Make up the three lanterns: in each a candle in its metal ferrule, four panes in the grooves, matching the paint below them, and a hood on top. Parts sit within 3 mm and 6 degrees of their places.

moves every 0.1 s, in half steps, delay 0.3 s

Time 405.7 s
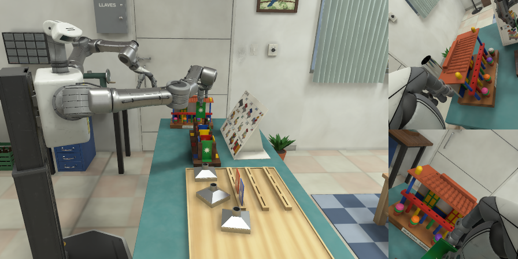C521 R513614647497599511489488599000t517543634i526558636m507557635r489547560e484573536 L432597663500600500425500434103t509510633i525388635m506387635r489387631e334539684

Rt499515495
R499510498t499515495e494500509
R499530498t499515494
R498548497t499515494
R498558497t499515494
R498560497t499514495
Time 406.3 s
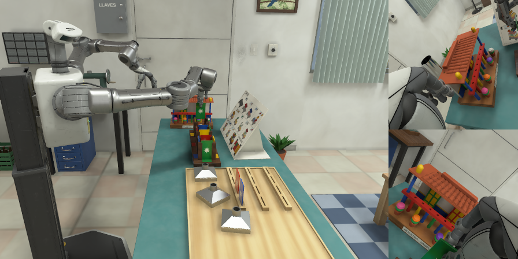C521 R513615647497599512489488599000t517543634i526558636m507557635r489547560e485573536 L432597663500600500425500434103t509510633i525388635m506387635r489387631e334539684

R498558497t499514495
R500550496t499514495
R498536497t499515495
R497522495t499507498i499497499m499497499
Rt500500499i500499500m500499500
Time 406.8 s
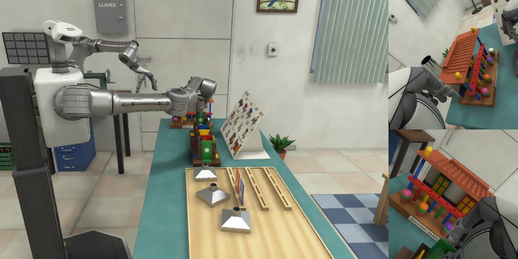C521 R513630647497599511489488599000t517543634i526558636m507557635r489547560e483581537 L432597663500600500425500434103t509510633i525388635m506387635r489387631e334539684

R500500496t500499500i500501500m500501500
hold
Rt500499500i500501500m500501500
Ri500502500m500502500
Rt499496500i500505500m500505500
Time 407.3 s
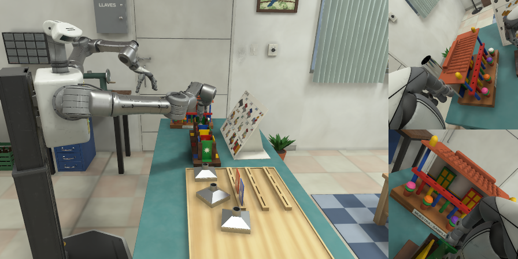C521 R513636647497599512489488599001t517541634i526559636m507558636r489547560e483585537 L432597663500600500425500434103t509510633i525388635m506387635r489387631e334539684

Rt499492500i500508500m500509500r500498505
hold
Rr500499506
Rt500499500r500499506
hold
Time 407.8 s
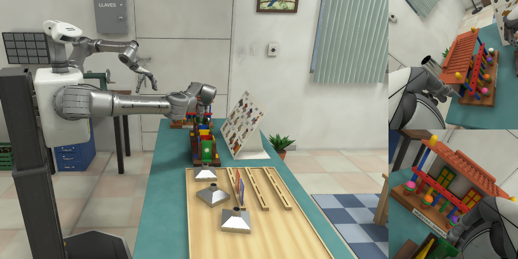C521 R513636647497599511489488599014t516535634i526566636m507566636r489546563e482585537 L432597663500600500425500434103t509510633i525388635m506387635r489387631e334539684

Rr500499504
R498488497r500499502
R498470497
R499448487e510468494
R503430470500502500500
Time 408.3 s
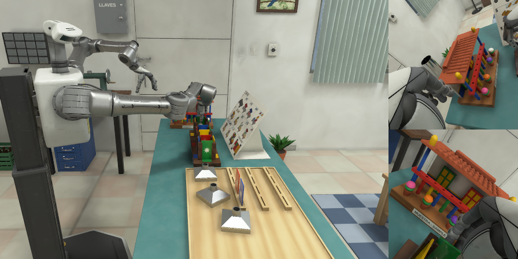C521 R513636647497599511489488599019t516533634i526568636m507568636r489544570e482585537 L432597663500600500425500434103t509510633i525388635m506387635r489387631e334539684

R510434444500508500500
R517458414500518500500
R523486394500526500500
R523502386501530502500
R522506387501530502500
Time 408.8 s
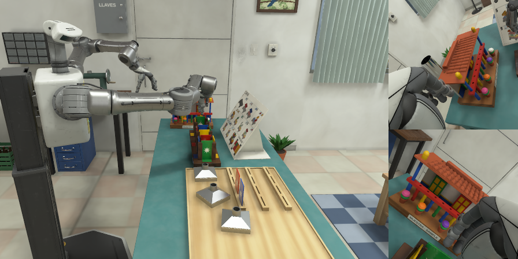C521 R515622639498599512493488599019t516533634i526568636m507568636r489543571e488578529 L432597663500600500425500434103t509510633i525388635m506387635r489387631e334539684

R521506390498532501500e516500393
R521506390498534501500
R522506392498534501500
R523508389498536501500
R526506390498538501500
